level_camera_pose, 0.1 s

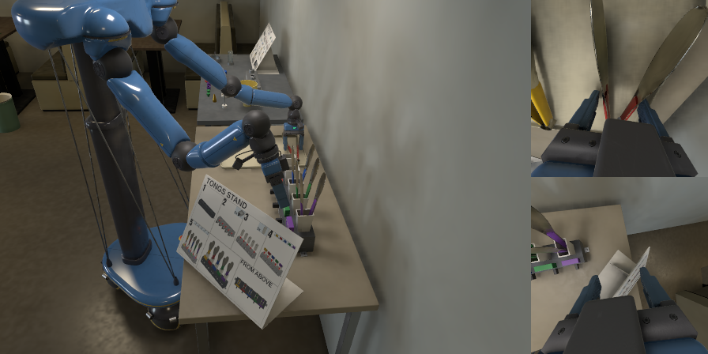R 73 661 829, 36 91 -22, 6 -26 -96, 71. L 177 967 1613, 3 97 -23, 99 -1 11, 70. Base. Camera 992, 2 58 81, 100 -4 0
R518665457536591478506474404071 L544742653503597477599499511070 B500500500

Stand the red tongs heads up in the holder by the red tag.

L544742653503597477599499511030
